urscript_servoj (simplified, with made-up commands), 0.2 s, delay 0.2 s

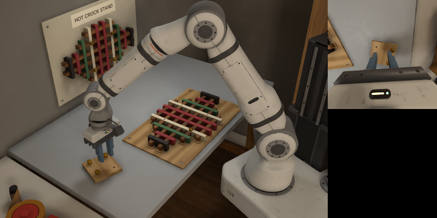R joints 40 27 105 0 48 35, 454 -331 879, 0 0 -100, 97 26 0, 30. Torso joints 416. Base. Camera 803 534 1671, -46 -69 -56, -83 56 -2
servoj([0.6981, 0.4745, 1.8384, -0.0037, 0.8292, 0.6128])
rq_move(187)
set_torso([0.416])
set_base([0.000, 0.000, 0.0000])

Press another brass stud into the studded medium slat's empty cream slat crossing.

servoj([0.6543, 0.5254, 1.7474, -0.0078, 0.8594, 0.6633])
set_base([0.000, 0.000, -0.0002])
